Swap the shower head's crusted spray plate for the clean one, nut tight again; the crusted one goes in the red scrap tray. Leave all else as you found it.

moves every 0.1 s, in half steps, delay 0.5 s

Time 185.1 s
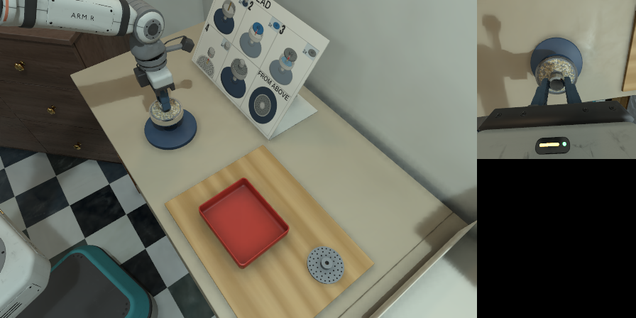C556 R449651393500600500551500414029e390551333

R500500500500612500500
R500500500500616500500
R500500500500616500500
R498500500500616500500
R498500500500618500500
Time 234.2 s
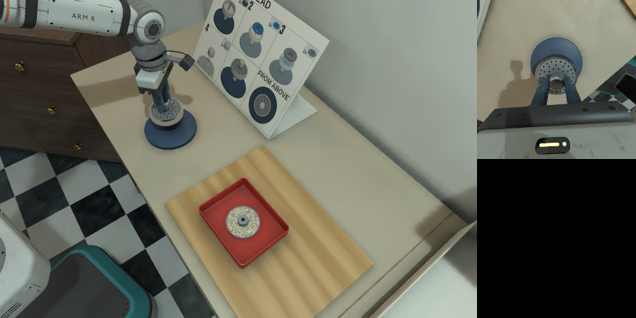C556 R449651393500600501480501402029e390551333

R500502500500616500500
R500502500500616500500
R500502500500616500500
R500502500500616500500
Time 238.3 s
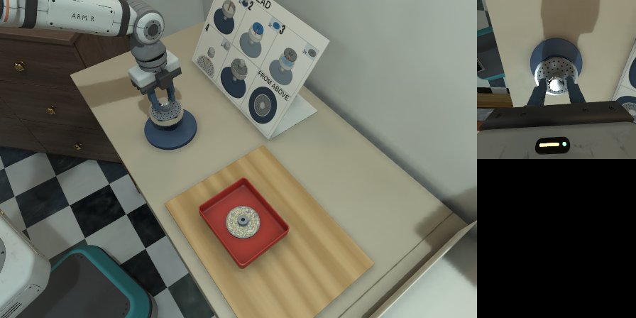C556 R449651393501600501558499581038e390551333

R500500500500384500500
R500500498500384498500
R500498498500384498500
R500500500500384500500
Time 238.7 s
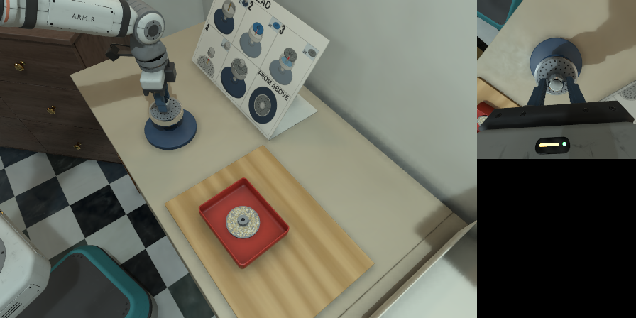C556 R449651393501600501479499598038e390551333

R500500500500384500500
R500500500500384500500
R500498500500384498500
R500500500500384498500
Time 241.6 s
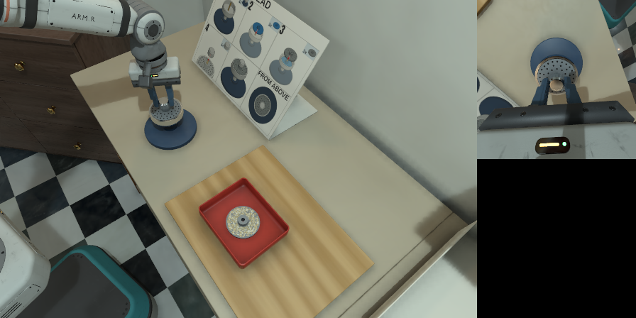C556 R449651393501600501400501510028e390551333

R498502500500616500500
R498502500500618500500
R498502500502618500500
R498502500502616500500
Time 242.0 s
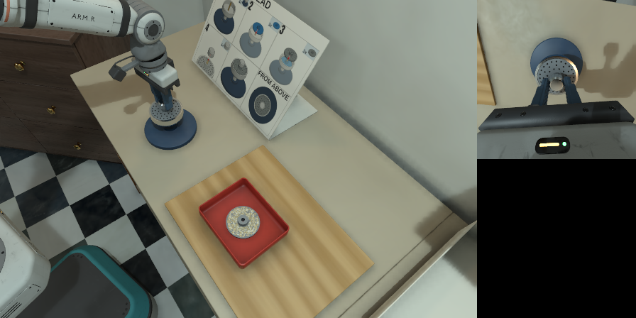C556 R449651393501600500441500581028e390551333

R498502500502616500500
R498502500502616500500
R498502500502616500500
R498502500502616500500
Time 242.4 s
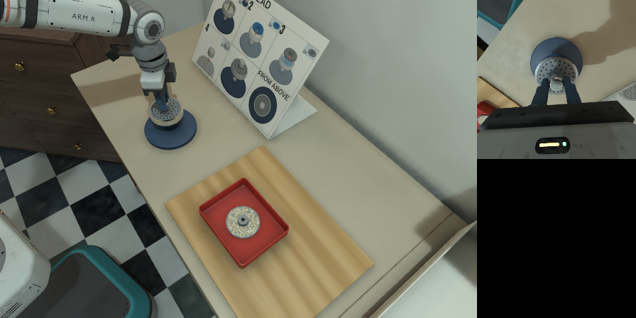C556 R449651393501600500521500598028e390551333

R498502500500616500500
R498502500500618500500
R500502500500610500500
R500502500500570500500
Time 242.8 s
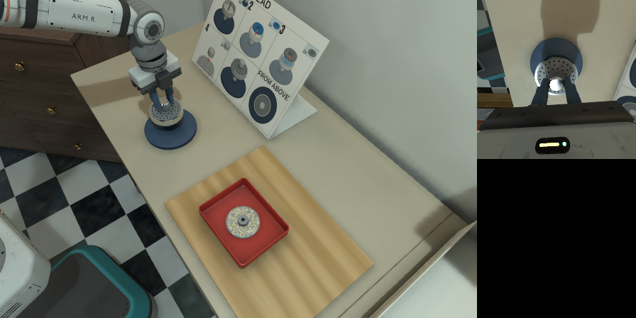C556 R449651393501600500581499559028e390551333

R500502500500528500500
hold
hold
R500502500500498500515
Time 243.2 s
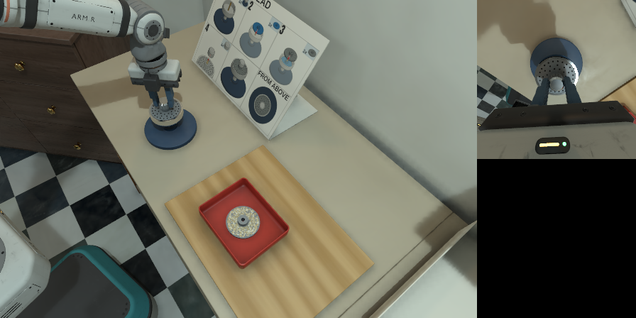C556 R449651393501600500595499470028e390551333

R500500500500498500510
hold
hold
R500498500502492500500
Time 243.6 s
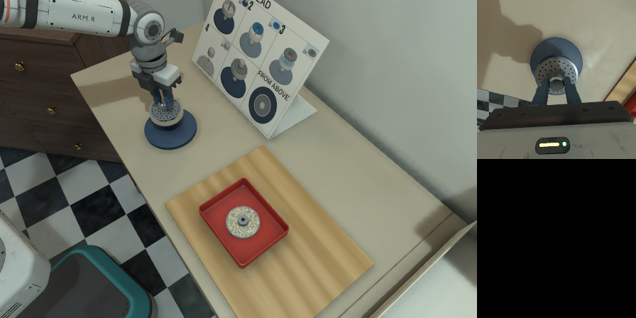C556 R449651393501600500586500450028e390551333

R500498500500456500500
R500500500500418500500
R498500500500396500500
R500500500500392500500
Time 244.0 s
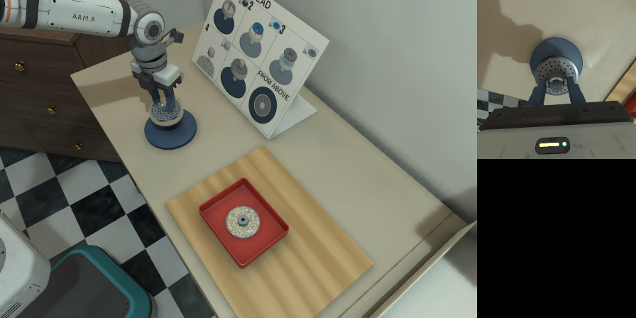C556 R449652393501600500587500450038e390551333

R500498500500390500500
R500500500500390500500
R500500500500392500500
R500500500500392500500
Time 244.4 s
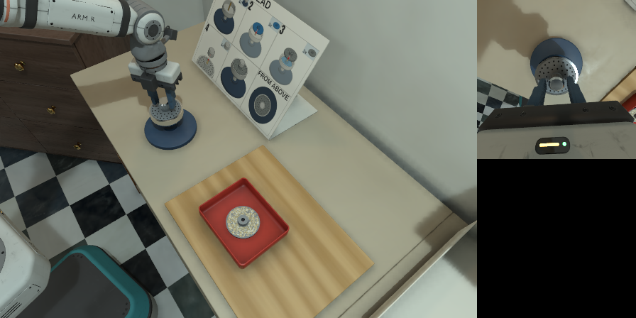C556 R449652393501600501599499487038e390551333

R500500500500392500500
R500500500500392500500
R500498498500392500500
R500500500500390500500
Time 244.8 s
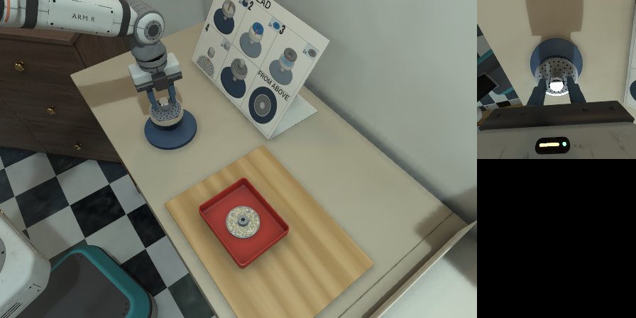C556 R449651393501600501579499561038e390551333

R500500500500390500500
R500500500500392500500
R500498500500392500500
R500498500500392498500
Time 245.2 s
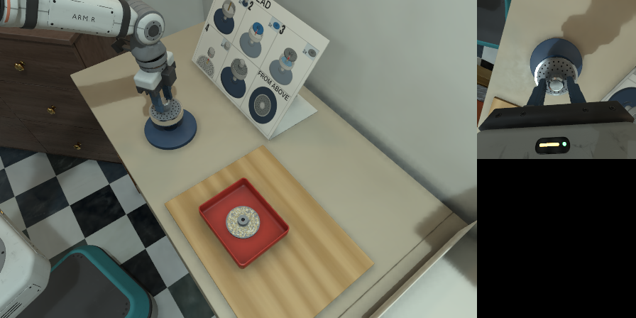C556 R449651393500600501513499599038e390551333

R500500500500392498500
R498500500500392500500
R500500500500390500500
R500500500500390500500
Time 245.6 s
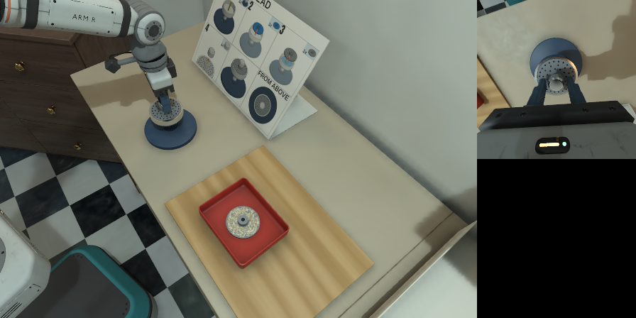C556 R449651393500600501439499580038e390551333

R500500498500392500500
R500500498500392500500
R500500500500392498500
R500500500500392498500
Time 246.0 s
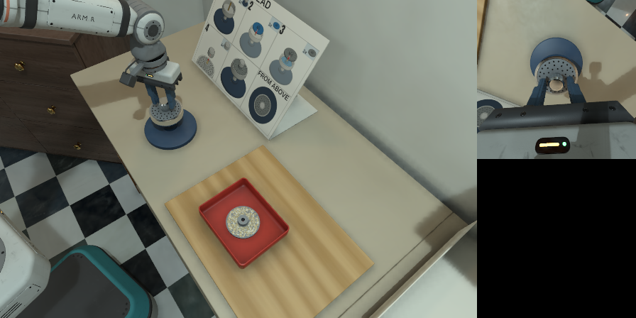C556 R449651393500600501401500514038e390551333

R500498500500392500500
R500498500500398500500
R500500500500434500500
R498500500500474500500
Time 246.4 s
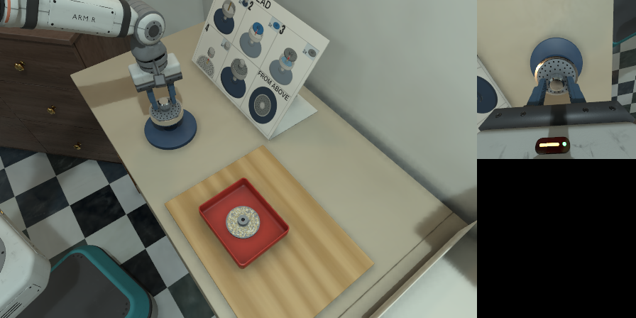C556 R449652393500600501420501440038e390551333

hold
R500500500500500500462
hold
hold
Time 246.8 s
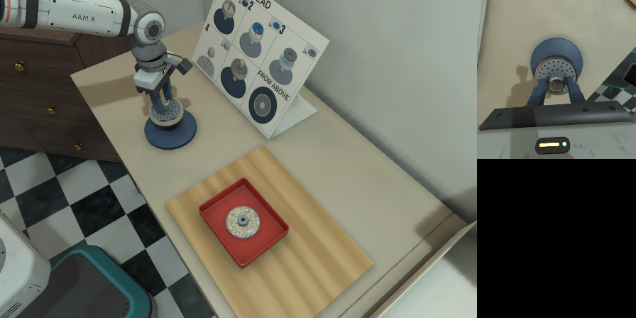C556 R449651393501600501481501402038e390551333

hold
hold
hold
R500500500500544500500
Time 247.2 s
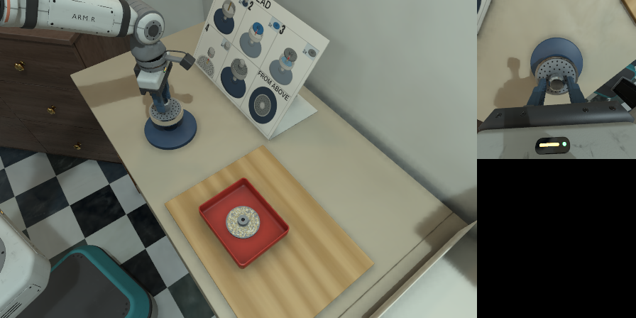C556 R449651393500600501486501401038e390551333

R500500500500586500500
R500500500500606500500
R500500500500608500500
R500502500500608500500
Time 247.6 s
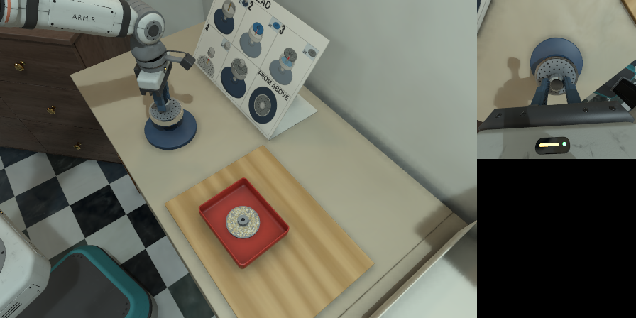C556 R449652393500600500486500401029e390551333

R500502500500608500500
R500502500500608500500
R500502500500608500500
R500502500500608500500
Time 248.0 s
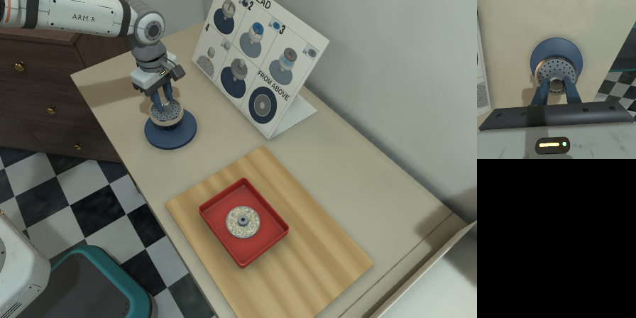C556 R449652393500600501427501432029e390551333

R500502500500606500500
R500502500500606500500
R498502500500608500500
R498502500500608500500
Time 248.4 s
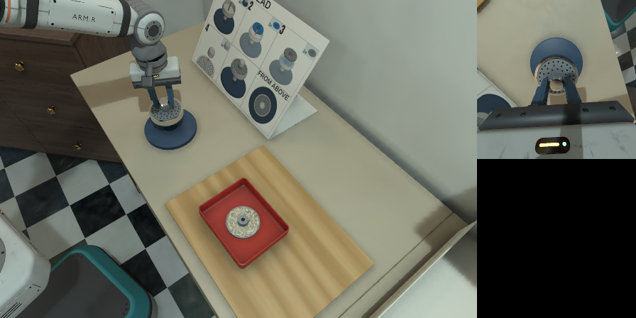C556 R449652393500600501400500503029e390551333

R498502500500608500500
R498502500500608500500
R498502500500608500500
R498502500500608500500
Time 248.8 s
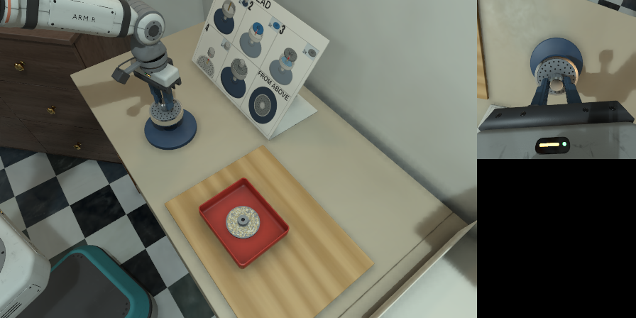C556 R449652393501600501430500572029e390551333

R498502500500608500500
R498502500500608500500
R498502500500606500500
R498502500500606500500
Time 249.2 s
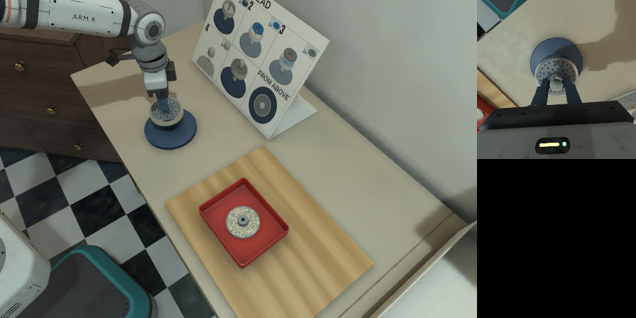C556 R449652393501600500491500600029e390551333

R498502500502604500500
R498502502502582500500
R498502502500560500500
R498502502500546500500
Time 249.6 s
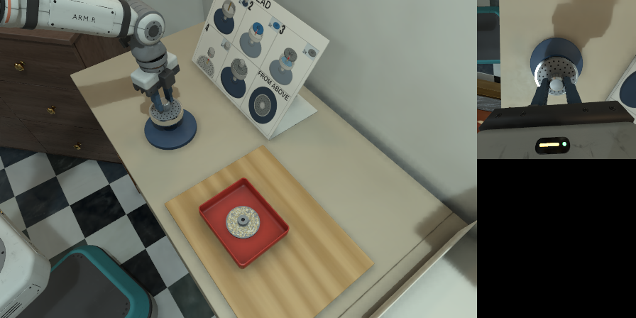C556 R449652393501600500570499571029e390551333

R498502502500544500500
R498502502500544500500
R500502500500542500500
R500502500500528500500
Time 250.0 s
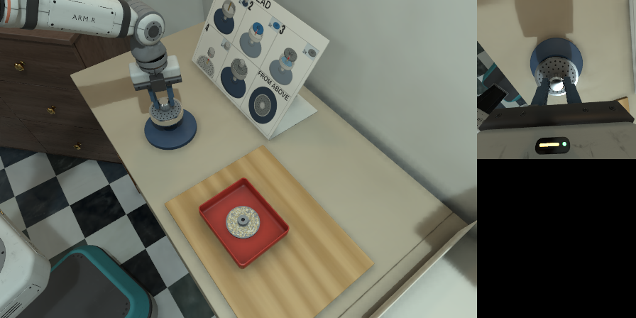C556 R449652393501600500598499519029e390551333

hold
hold
hold
R500500500502514500500
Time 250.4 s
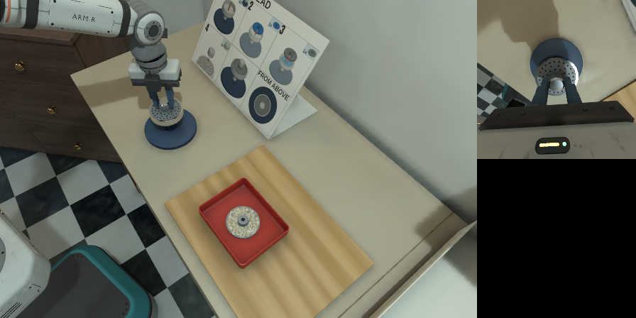C556 R449652393501600500599499489029e390551334

R500500500502528500500
R500500498500534500500
R500500500500532500500
R498500500500522500500
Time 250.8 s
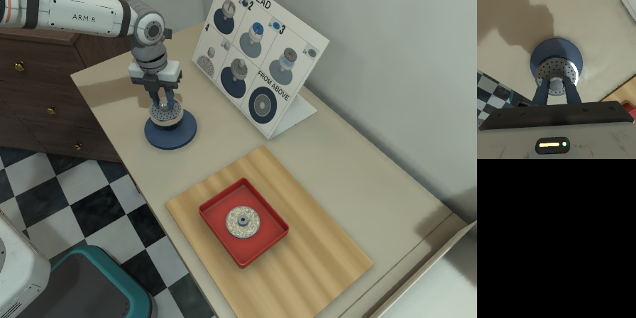C556 R449652393501600500599499484028e390551334

hold
hold
R500500500500504500516
hold
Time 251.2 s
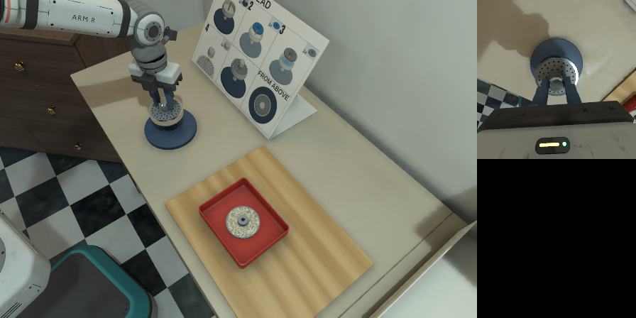C556 R449652393501600501594500465028e390551333

hold
hold
R500500500500500500500
hold
R500496500500500500540
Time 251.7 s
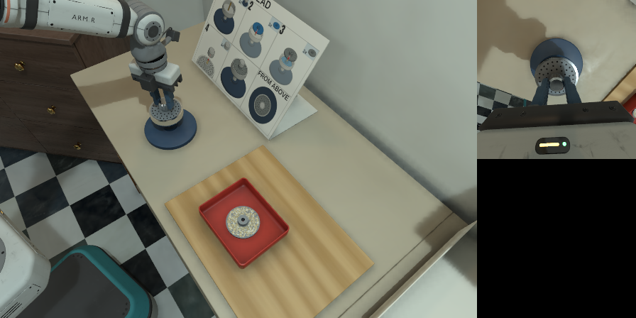C556 R449652393501600501592500461028e390551333

R498478500500500500540
R498458498502500500540
R496448496508500497540
R496450496515500492539
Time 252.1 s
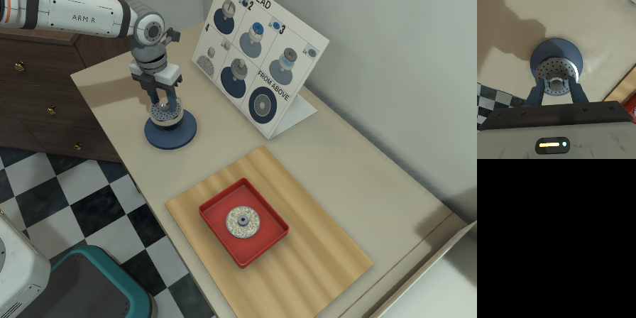C556 R449652393501600501592500461044e390551333

R494458497525500489500
R492464497531500487500
R491468495535500486500
R491468495535500486500
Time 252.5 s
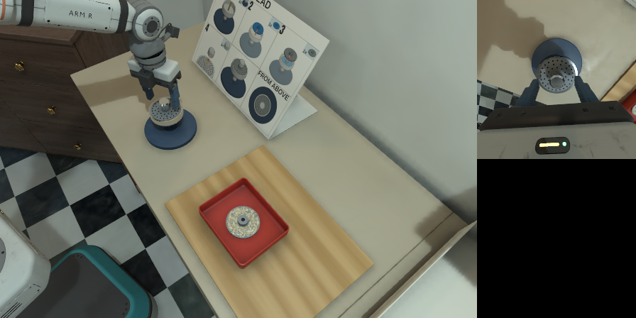C556 R449646393501600502592500461076e388549331

R491466495535500486500
R489464495535500486500
R489464495535500484500
R489464495535500484500
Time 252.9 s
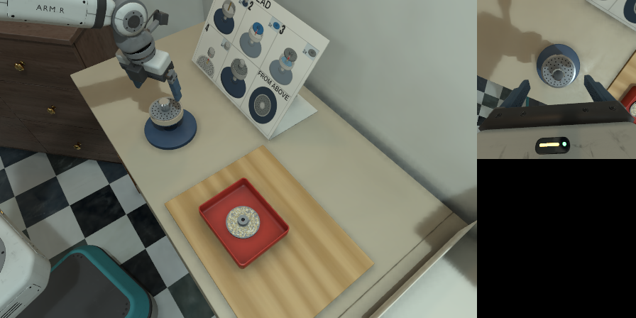C556 R447639392508598517592500461107e382543323

R489464495535500486500
R491464493535500486500
R491466493531500487500
R493470495527500487500
